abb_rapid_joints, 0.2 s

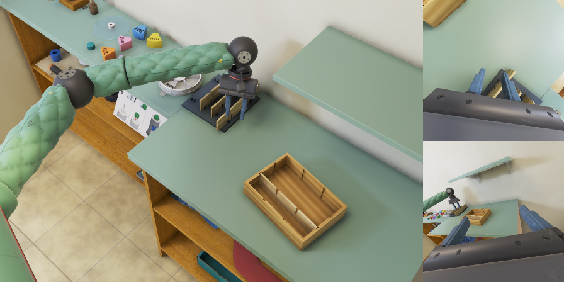R joints 1 26 67 144 -93 84 -6, 417 -551 1080, 96 29 -7, 28 -96 -7, 110. L joints 84 27 -77 73 -81 104 -106, 891 98 909, -29 -13 -95, -42 91 0, 36. Torso joints 540. Base. Camera 95 -451 1979, 48 39 -78, 63 -78 0
T_ROB_R: MoveAbsJ [0.8,26.4,67.1,144.3,-93.0,83.9,-6.3], vmax, fine, tool0;
T_ROB_R: g_MoveTo 110.0;
T_ROB_L: MoveAbsJ [83.9,26.7,-76.7,73.2,-80.7,103.8,-106.4], vmax, fine, tool0;
T_ROB_L: g_MoveTo 36.1;
Set_torso [540.0];
Set_base [0.0,0.0,0.0];

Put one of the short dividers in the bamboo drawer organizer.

T_ROB_L: MoveAbsJ [85.9,29.1,-79.4,72.4,-86.2,102.4,-120.3], vmax, fine, tool0;
